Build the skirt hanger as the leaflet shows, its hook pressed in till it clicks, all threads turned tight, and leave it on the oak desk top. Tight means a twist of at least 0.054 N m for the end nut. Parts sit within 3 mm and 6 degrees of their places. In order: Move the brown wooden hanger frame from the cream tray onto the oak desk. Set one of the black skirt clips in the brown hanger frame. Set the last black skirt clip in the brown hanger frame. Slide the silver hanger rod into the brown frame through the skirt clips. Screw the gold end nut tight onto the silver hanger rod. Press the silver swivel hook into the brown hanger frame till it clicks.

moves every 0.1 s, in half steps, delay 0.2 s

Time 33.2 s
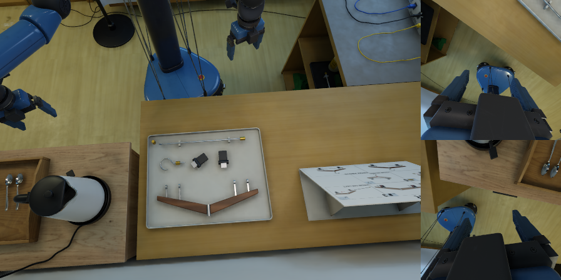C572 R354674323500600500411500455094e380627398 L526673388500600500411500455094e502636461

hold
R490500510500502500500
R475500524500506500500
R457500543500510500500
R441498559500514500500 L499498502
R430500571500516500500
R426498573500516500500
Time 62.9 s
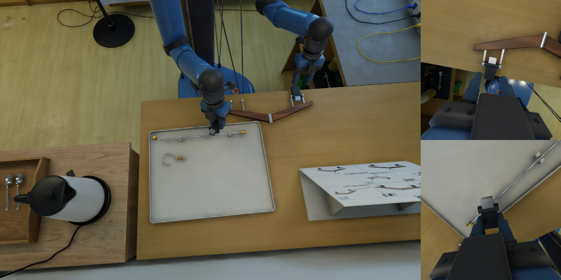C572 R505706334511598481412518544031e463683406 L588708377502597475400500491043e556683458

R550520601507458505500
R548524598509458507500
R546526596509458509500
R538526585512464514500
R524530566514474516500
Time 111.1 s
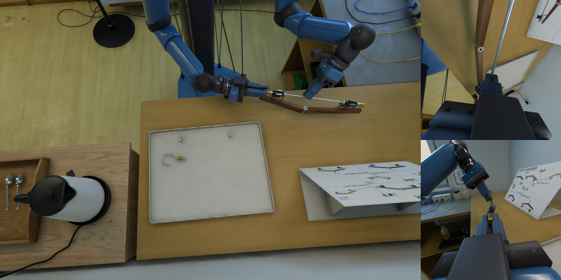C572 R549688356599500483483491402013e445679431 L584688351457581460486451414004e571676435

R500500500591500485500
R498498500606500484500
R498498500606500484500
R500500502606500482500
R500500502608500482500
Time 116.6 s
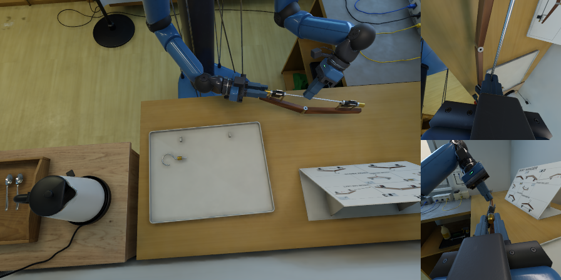C572 R549688356599500484484491402018e445679431 L584688351457581460486451414004e571676435

hold
R498498500500500500497
R498498500
hold
hold
hold
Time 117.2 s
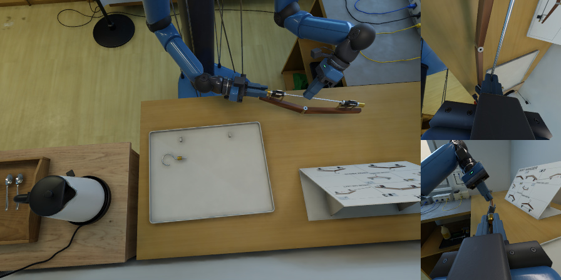C572 R549688356599500484484491402013e445679431 L583688351457581460486451414004e571676435

hold
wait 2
R498498502546500493500
R498498502589500485500
R498500500606500484500
R498500500608500482500 L500498500498500498500
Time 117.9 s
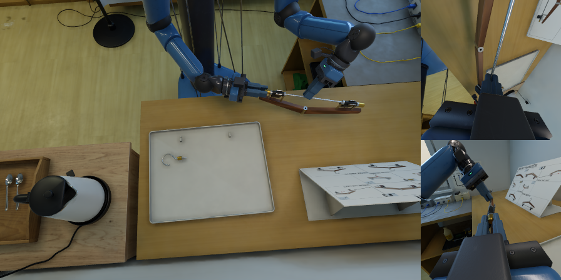C572 R549688356599500484484496401013e445679431 L583688351457581460486451414004e571676435

R498500502608500482500
R500498502608500484500
R500498502606500484500
R498498500606500482500
R498500500608500482500
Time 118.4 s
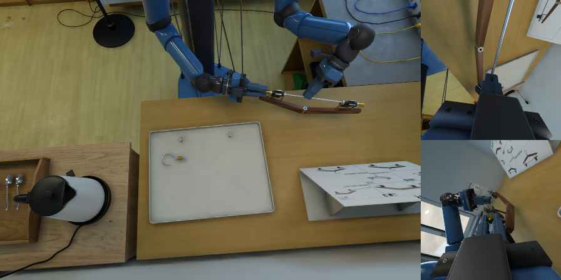C572 R548688356599500484492588453013e445679431 L583688351457581460486450414004e571676435

R500500500608500484500
R500500502608500484500
R498498502606500482500
R498498500606500482500
R498500500608500482500
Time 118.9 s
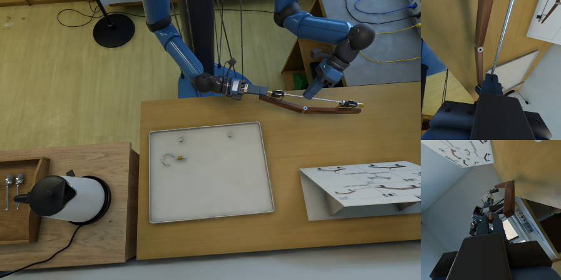C572 R549688356599500484508586551013e445679431 L583689351457581460486450414004e571676435

R500500500608500484500
R500500502608500484500
R498498502606500482500
R498498500608500482500
R498500500608500484500
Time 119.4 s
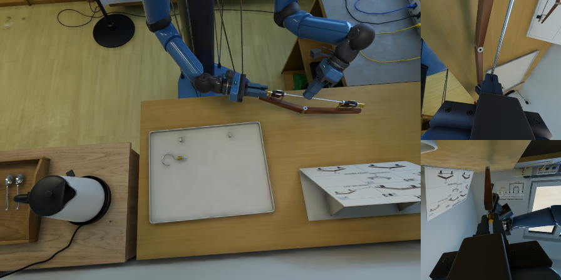C572 R549688356599500484516500599013e445679431 L583689351458581460486450414004e571676435

R498500500608500484500
R500498502606500484500
R500498502599500485507
R498500500562500489500
R498500500523500495500
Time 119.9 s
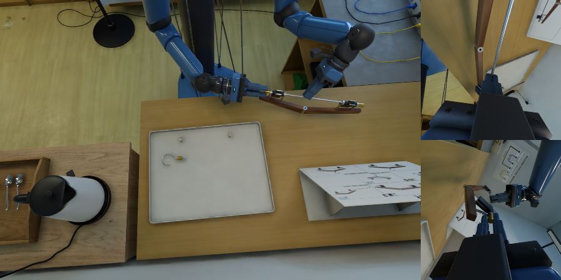C572 R548688356599500484508414551014e445679431 L583689351458581460486451414004e571676435

hold
hold
hold
hold
hold
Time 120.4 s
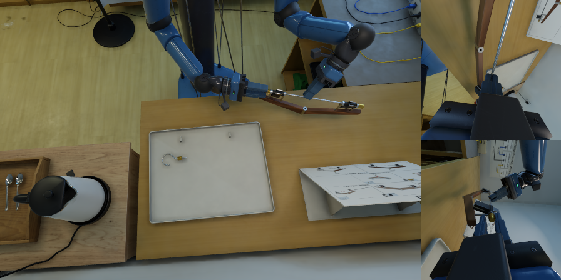C572 R548688356599500484504403524021e445679431 L583688351458581460486450414004e571676435

hold
R479496505500500500503
R458494508496498501500 L502500502
R462496508481492505500 L501514508504500499500
R478498509462484508500 L501528518509500497500
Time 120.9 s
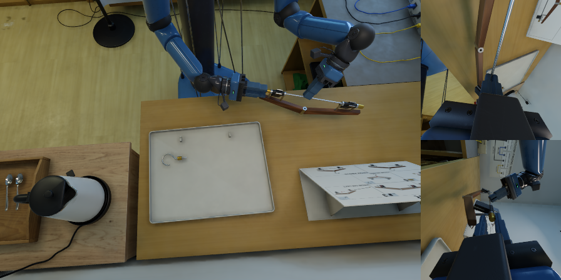C572 R547688357599500484504403525021e445678433 L583689351458581460486450414004e571676435

R493500507452480513500 L504530529
R499502506449478515500 L508524540
R501504506449476515500 L507518546498500500500
R499504506448476512500 L507514548
R499504506448476512500 L507518548498500500500
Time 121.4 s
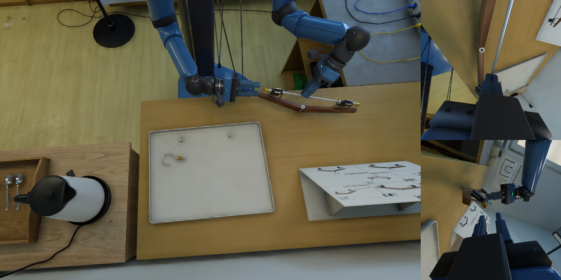C572 R541688359600506497507418556024e450679433 L585695357458583463485454413004e569678440

R499506506450476513500 L507528546
R501506504450476511500 L506538541
R502508502450474511500 L506546537506500501500
R502508502450472511500 L505548533508500501500
R499506504450472509500 L505540531510500500500
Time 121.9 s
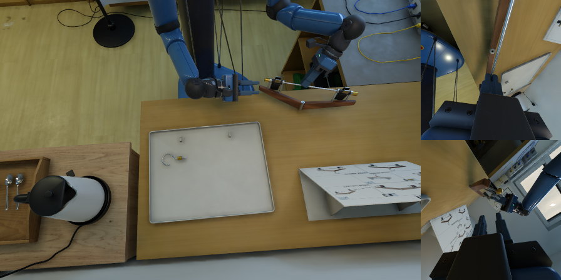C572 R541689361597521513497455589024e454681427 L587699370459582461485451414004e565681450

R499506508450470507500 L502536525510500498500
R497506508450470507500 L500530512510500498500
R497506506452470507500 L497522493510500498500
R499508506452468507500 L497512477510500498500
R499508504452468507500 L497506469510500498500
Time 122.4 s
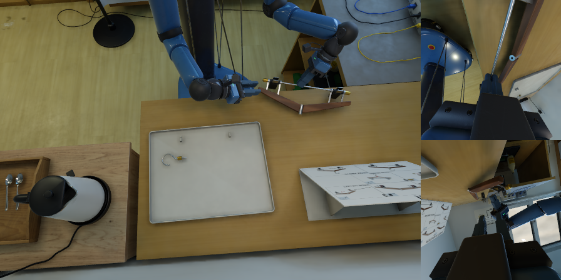C572 R541691362589538525473500596024e456683419 L588711376459586469485460410004e562682454

R497510504454466507500 L497506469510500500500
R497508506455466505500 L496506471510500500500
R497508506455464505500 L496508475510500498500
R497510508457464506500 L495510481510500498500
R499508506457464506500 L496514483510500498500
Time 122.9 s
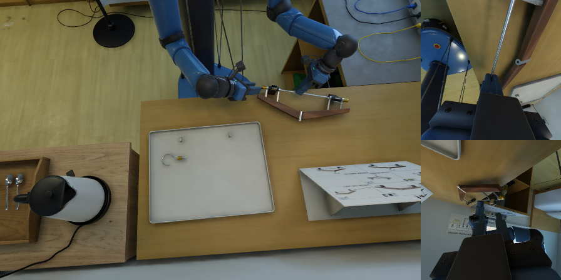C572 R540694363577556530445537574024e458683414 L587714369460589478484470406004e566680446

R499508506456462508500 L498516486513500496500
R497510506458460508500 L498514486513500496500
R497510506461460506500 L498516490510500498500
R497510504460460508500 L499518494510500500500
R497510506460460508500 L498518498510500500500
